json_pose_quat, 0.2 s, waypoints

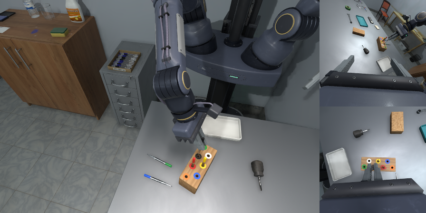R 588 43 134, 2 46 -89, 100 -3 0, 7. L 352 321 219, 73 -45 -51, -30 -88 36, 110. Camera 888 75 632, -57 -32 -75, -45 89 -3
{"right": {"position": [0.588, 0.043, 0.134], "rotation": [0.162, -0.699, -0.676, -0.170], "gripper": 0.007}, "left": {"position": [0.352, 0.321, 0.219], "rotation": [0.236, 0.866, -0.053, 0.438], "gripper": 0.110}}

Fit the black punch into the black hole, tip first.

{"right": {"position": [0.589, 0.043, 0.134], "rotation": [0.162, -0.700, -0.674, -0.170], "gripper": 0.000}, "left": {"position": [0.352, 0.321, 0.220], "rotation": [0.235, 0.866, -0.053, 0.439]}}
